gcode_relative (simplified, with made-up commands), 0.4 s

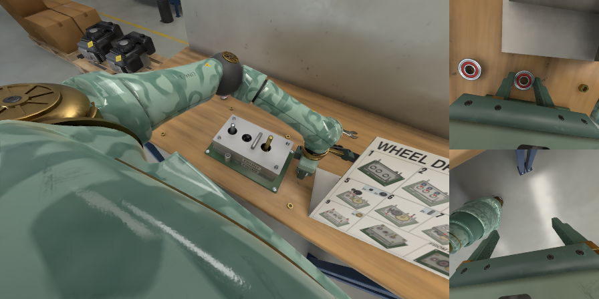R 120 -527 129, 0 -1 -100, 1 -100 1, 110. L 450 -46 21, 3 -21 -98, -99 -13 0, 41. Base. Head 40 60. Camera 106 43 538, 38 32 -87, 64 -77 0

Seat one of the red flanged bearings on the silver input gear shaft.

T2 G91 G1 X0.1 Y0.5 Z7.3 A0.0 B0.0 C0.0 S30.8
